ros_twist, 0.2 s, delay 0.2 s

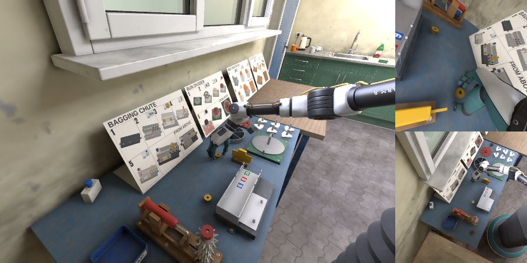R 339 -619 20, 0 0 -100, 94 34 0, 44, tips 15 17 125, 24 76 126, 6 76 126, -10 40 66, -21 39 60. Base. Camera 535 22 586, -11 -83 -55, -99 11 4

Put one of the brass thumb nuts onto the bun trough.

twist: {linear: {x: 0.000, y: 0.000, z: 0.000}, angular: {x: 0.00, y: 0.00, z: 0.00}}
gripper: {position: 0.028}
thumb: {thumb_x: 0.000, thumb_y: 0.049, thumb_z: 0.000}
index: {index_x: -0.001, index_y: -0.051, index_z: 0.000}
middle: {middle_x: 0.000, middle_y: -0.051, middle_z: 0.000}
ring: {ring_x: 0.000, ring_y: 0.000, ring_z: 0.000}
little: {little_x: 0.000, little_y: 0.000, little_z: 0.000}
cmd_vel: {linear: {x: 0.000, y: 0.000}, angular: {z: 0.00}}
